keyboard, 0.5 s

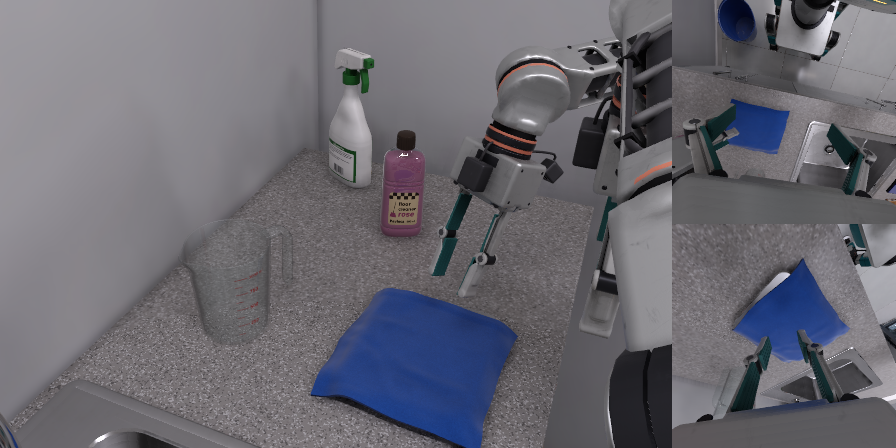R 163 543 709, -30 93 -21, 56 -1 -83, 46. L 260 397 503, 0 100 0, -40 0 -92, 144. Camera 660, 0 55 84, 100 0 0

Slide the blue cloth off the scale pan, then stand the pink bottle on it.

R> a18 f43 s15 q1
